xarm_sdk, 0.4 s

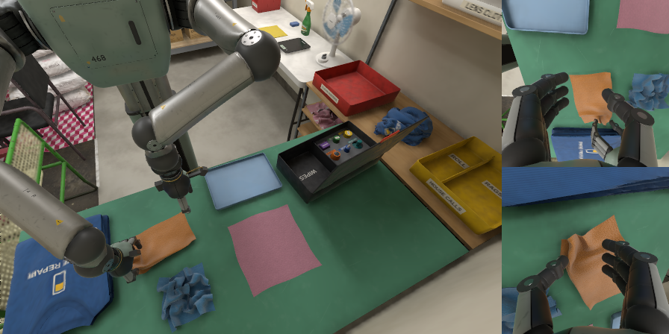R 549 -166 50, -25 0 -97, -97 0 25, 52, tips 0 -36 145, 23 34 147, 0 34 147, -23 34 147. L 460 46 160, -1 1 -100, 100 0 -1, 52, tips 0 35 145, 23 -34 146, 0 -34 146, -23 -34 147. Base. Camera 863 121 820, -55 21 -81, 36 93 0
right.set_servo_cartesian([548.7, -165.6, 50.4, 165.2, -0.2, -89.8])
right.set_gripper_position(349)
right.move_thumb(0.0, -35.7, 145.1)
right.move_index(23.0, 33.7, 146.8)
right.move_middle(0.0, 33.8, 146.8)
right.move_ring(-23.0, 33.8, 146.6)
left.set_servo_cartesian([459.6, 45.9, 159.5, -179.7, -0.3, 90.0])
left.set_gripper_position(350)
left.move_thumb(0.0, 35.3, 144.7)
left.move_index(23.0, -33.9, 146.4)
left.move_middle(0.0, -34.3, 146.5)
left.move_ring(-23.0, -33.7, 147.1)
base.move(0.0, 0.0, 0.0)

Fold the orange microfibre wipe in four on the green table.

right.set_servo_cartesian([527.0, -167.4, 103.3, 173.1, -0.1, -89.8])
right.set_gripper_position(352)
right.move_thumb(0.0, -35.3, 144.9)
right.move_index(23.0, 34.3, 146.8)
right.move_middle(0.0, 34.1, 146.8)
right.move_ring(-23.0, 33.7, 146.7)
left.set_servo_cartesian([459.1, 45.0, 159.8, -179.7, -0.3, 90.0])
left.set_gripper_position(353)
left.move_thumb(0.0, 35.6, 144.7)
left.move_index(23.0, -34.0, 146.3)
left.move_middle(0.0, -34.1, 146.9)
left.move_ring(-23.0, -33.8, 147.1)
base.move(0.0, -0.1, 0.0)
